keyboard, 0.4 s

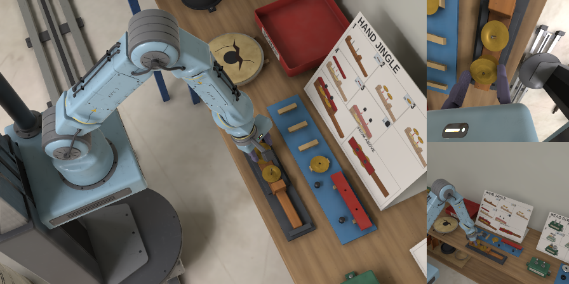R -28 1384 654, 25 95 -20, -63 0 -78, 49. Camera 1454, -9 89 45, 99 10 0

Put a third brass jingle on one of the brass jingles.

> f20 x3
